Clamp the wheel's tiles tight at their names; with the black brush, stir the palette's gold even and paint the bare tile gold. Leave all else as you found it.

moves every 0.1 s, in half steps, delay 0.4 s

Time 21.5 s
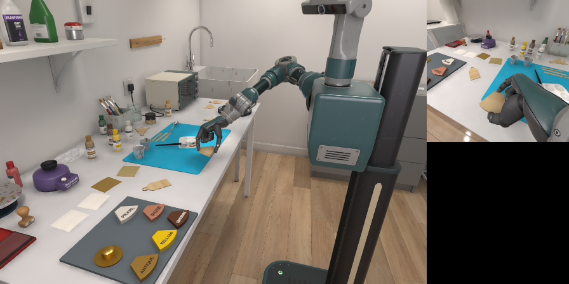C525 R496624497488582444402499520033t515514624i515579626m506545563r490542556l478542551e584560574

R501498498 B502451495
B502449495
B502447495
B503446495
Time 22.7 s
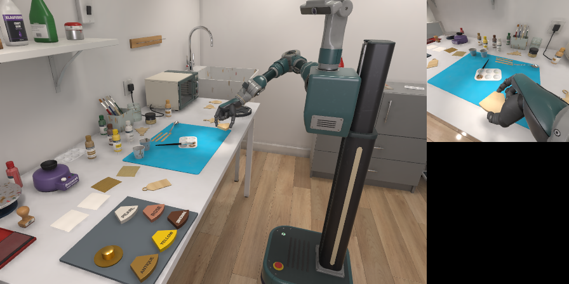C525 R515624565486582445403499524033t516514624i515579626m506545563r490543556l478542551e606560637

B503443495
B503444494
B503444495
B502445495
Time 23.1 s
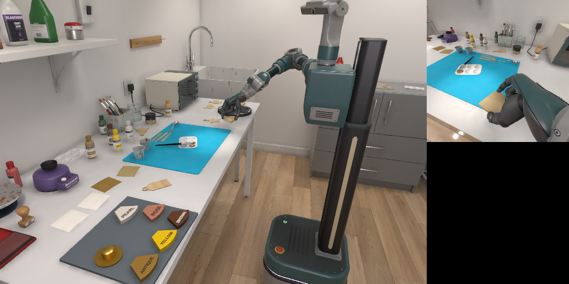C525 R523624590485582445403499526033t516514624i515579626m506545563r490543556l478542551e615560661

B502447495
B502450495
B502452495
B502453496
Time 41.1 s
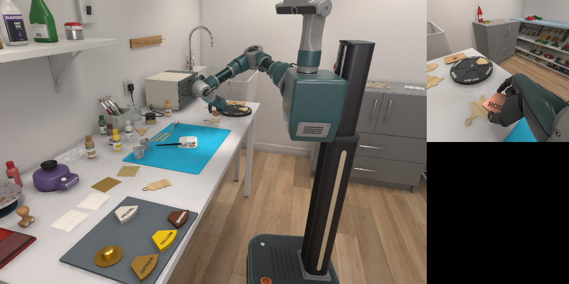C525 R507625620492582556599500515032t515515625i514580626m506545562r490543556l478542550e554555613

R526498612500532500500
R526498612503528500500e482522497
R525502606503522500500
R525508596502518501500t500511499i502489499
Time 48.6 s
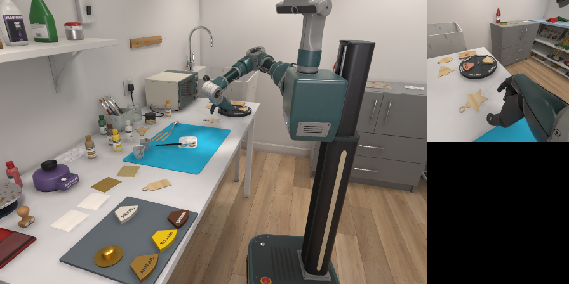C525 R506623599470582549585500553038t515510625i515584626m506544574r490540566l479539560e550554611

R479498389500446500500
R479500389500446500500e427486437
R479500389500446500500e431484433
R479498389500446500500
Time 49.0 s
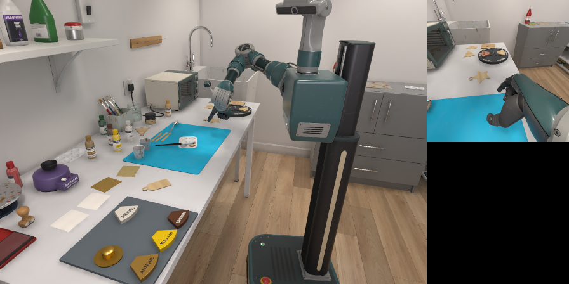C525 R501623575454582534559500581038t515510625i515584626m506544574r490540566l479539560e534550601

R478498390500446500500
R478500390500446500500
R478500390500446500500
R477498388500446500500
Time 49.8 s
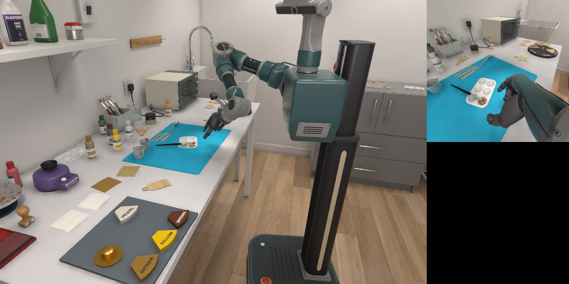C525 R492624529443582494488499599038t515510625i515584626m506544574r490540566l479539560e511547575

R473500390500454500500
R473500390500456500500
R474502388500458500500
R473504387500458500500e489500452
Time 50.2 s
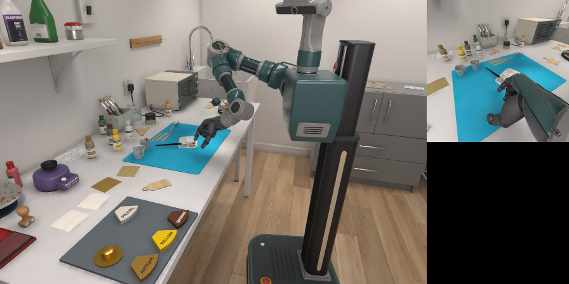C525 R487624502450582471449500586038t515510625i515584626m506544574r490540566l479539560e504544558

R473504387497462500500e490502450
R473504390497464500500
R476504396500470500500
R478502413500476500500
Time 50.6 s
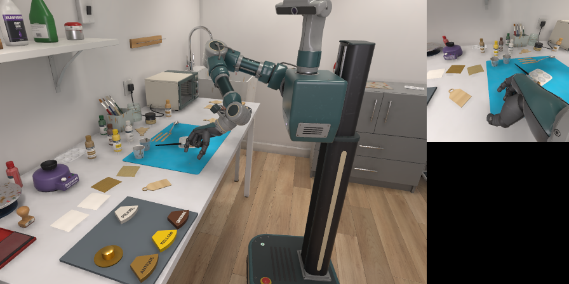C525 R481624477462582457425499566038t515510625i515584626m506544574r490540566l479539560e502544547

R486500439500484500500
R492500474
hold
R500498503
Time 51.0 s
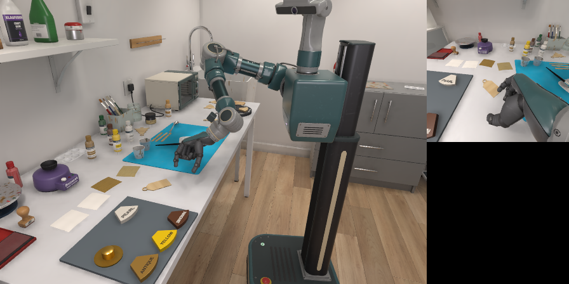C525 R477625457473582450412500548038t515510625i515584626m506544574r490540566l479539560e500545538

hold
hold
hold
R499502502
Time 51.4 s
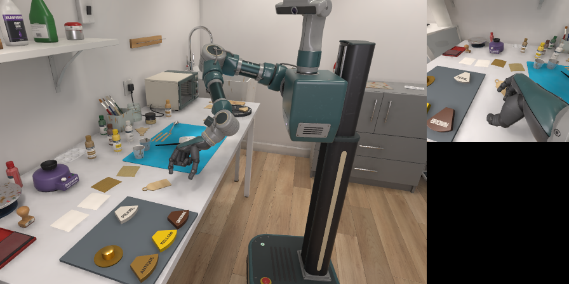C525 R475625449476582448409500541038t515510625i515584626m506544574r490540566l479539560e500546534

hold
hold
hold
B500503500
B498513499
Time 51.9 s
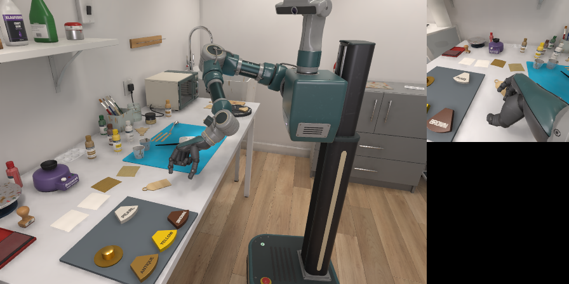C525 R475625449476582448409500541038t515510625i515584626m506544574r490540566l479539560e500546535

B497526497
B495540495
R503500492 B494550495
B493557494
B493560494
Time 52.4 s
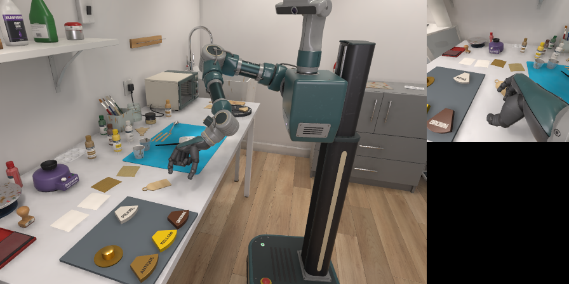C525 R475625447476582447409500542038t515510625i515584626m506544574r490540566l479539560e500546530

B494558493
B494553494
B495544495
B496533497
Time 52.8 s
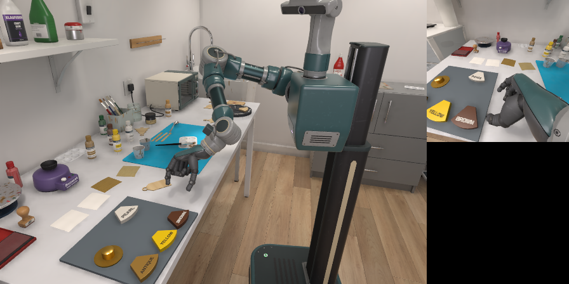C525 R475625426475582448410500543038t515510625i515584626m506544574r490540566l479539560e501546508

B497520498
hold
hold
hold
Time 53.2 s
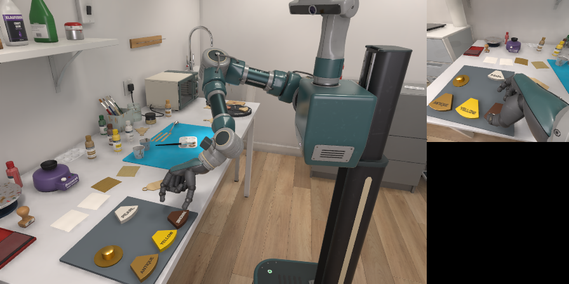C525 R474626407475582449410500544038t515510625i515584626m506544574r490540566l479539560e502546490

hold
hold
hold
hold
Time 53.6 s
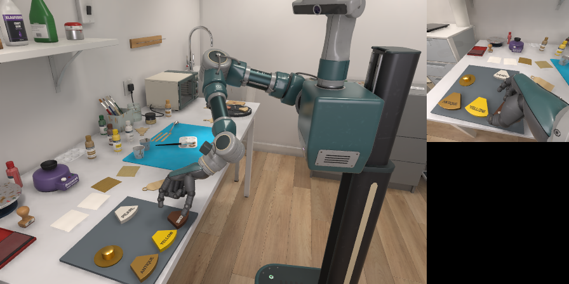C525 R475625404474582449411500545038t515510625i515584626m506544574r490540566l479539560e502546489

hold
R494514478t500495500i500504500e490538493
R487526460i500505500e484570488
R489522469t500495500e489556492
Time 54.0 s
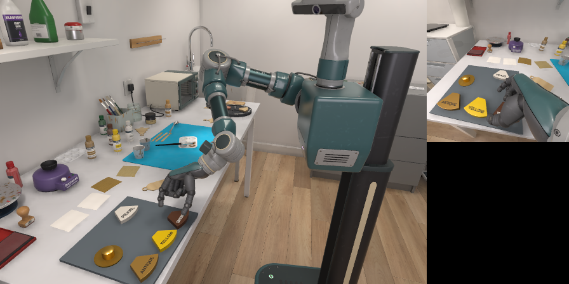C525 R475625404474582449411500545038t515510625i515584626m506544574r490540566l479539560e502546489

R497508488
hold
hold
hold
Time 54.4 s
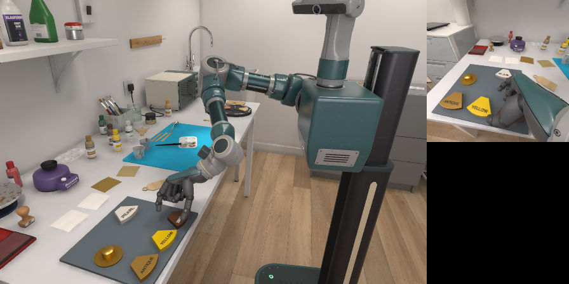C525 R473628400475582449410500545043t515507625i515587626m506544574r490540566l479539560e501553487

R494510478500498500500e496534492
R487520458e494566485
R489532459500498500500e495578484
R492536474e499572494
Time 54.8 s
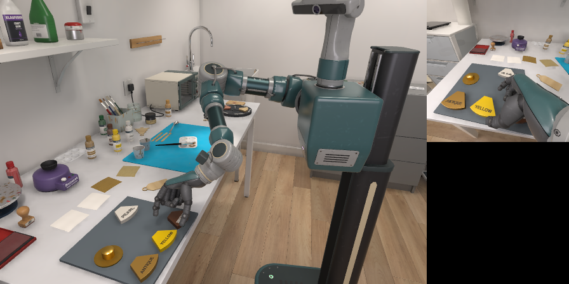C525 R473629399474582449411500545047t515505625i515588626m506544574r490540566l479539560e500556486

R497530488e501554498
R501524496e502540504
R501512498
hold
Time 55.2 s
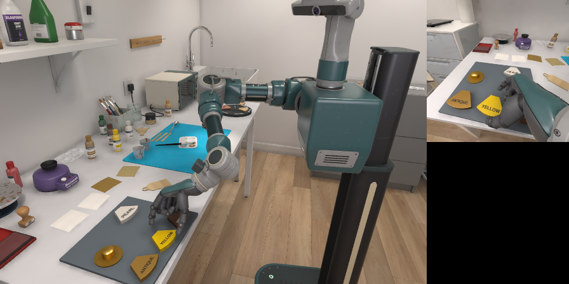C525 R470634392475582448410500543047t515505625i515588626m506544574r490540566l479539560e499570483

hold
R503500500
hold
hold
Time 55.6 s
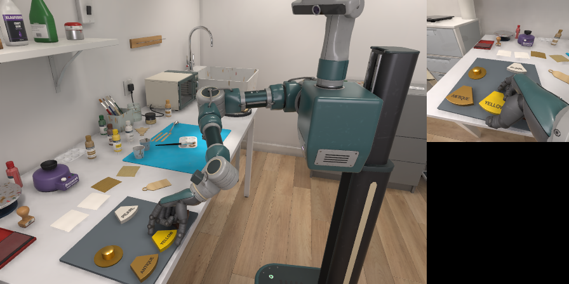C525 R470638391475582448410500543047t515505625i515588626m506544574r490540566l479539560e500575483

Rt500504500i500495500
Rt500510500i500490500
Rt500510500i500489500
Rt500510500i500494500
Rt500498500i500499500
Rt501502499i501495499m500500499l500500499
Rt501506499i501490499m500500497r500500497l501500497
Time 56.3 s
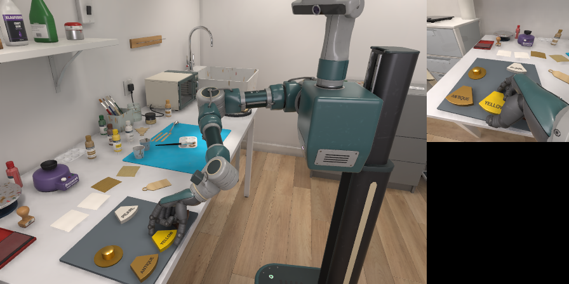C525 R470639391475582448410500543037t515511625i515581626m506544574r490540566l479539560e500575483

Rt500509499i501490499
Rt500512499i501490499m500500497r500500497l501501497
Ri501490499m500500497r500500497l501500497
R502482501m500500497l500500498e501504506
R503450502500502500500m500500497r500500497l500500498e500500513
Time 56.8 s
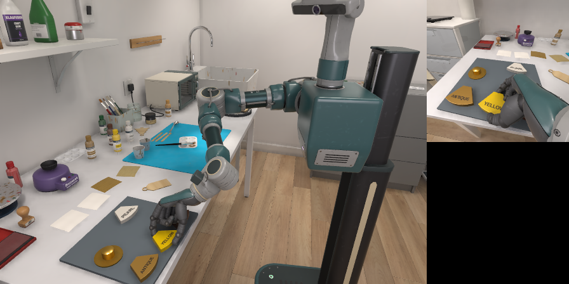C525 R470639391475582448410500543034t515512624i515577625m506544571r490540563l479539557e500575483

R508434523500506500500e499474524
R517438560500510500500m500500497r500501497l500501498
R522458594500516500500
R526480612500518500500t501511499m500500497l500501498
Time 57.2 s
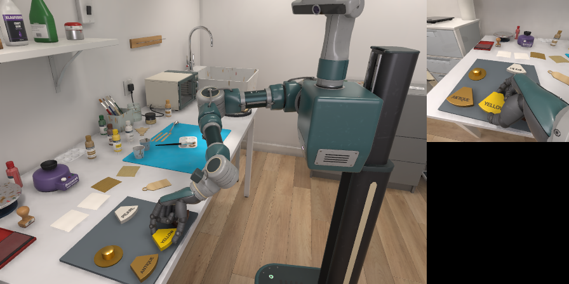C525 R470636391475582448410500544033t515513624i515578625m506544568r490540561l479539555e500575484

R528496616500520500500r500501499
R529500617500522500500
R529502617500522500500m500501499r500501499l500501499
R528502619500524500500
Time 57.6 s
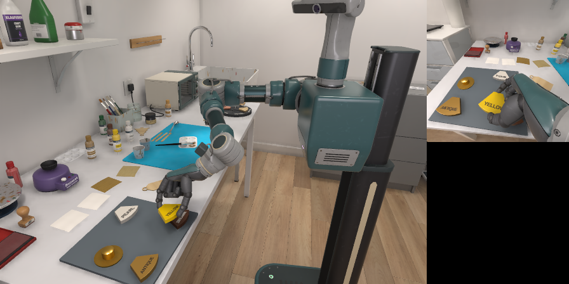C525 R474625409470582451415500553033t515513624i515578625m506544565r490541558l478541552e501569499

R526502618500526500500
R528502616501526498500r499501499
R528502616501526498500
R526502615500526500500
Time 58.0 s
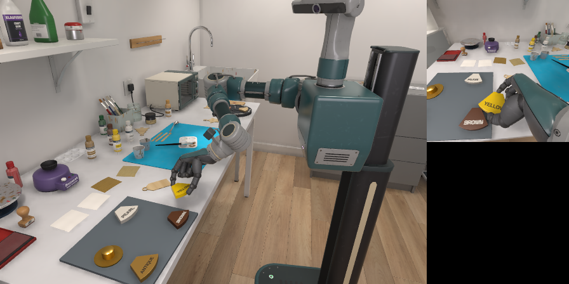C525 R479625434462582456425500566034t515513624i515578625m506545563r490542557l478542551e506568518

R522500614500528500500
R516500612501528498500
R510500613501530498500
R507500613502530501500
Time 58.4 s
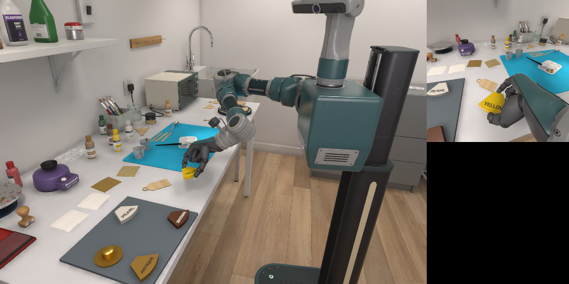C525 R484625460455582464438501579034t515513624i515578625m506545563r490542556l478542551e517568536

R508500616502530501500
R512500620500530500500
R518498622500530500500
R528498622500530500500e614494548
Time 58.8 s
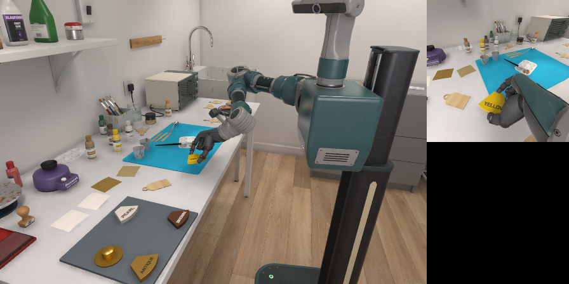C525 R485625485448582475456500590034t515513624i515578625m506545563r490542556l478542551e534568552

R538498619502530501500
R544500614500530500500
R547500611500530500500
R545498609500532500500
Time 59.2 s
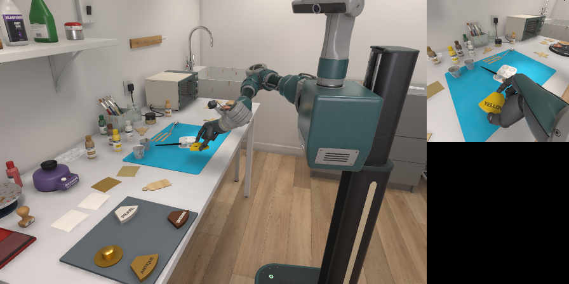C525 R489625511444582486477501597034t515513624i515578625m506545563r490542556l478542551e556567564

R541498609503532500500
R535500609503530500500
R531500611500530500500e580510493
R529498614500530500500e567510491
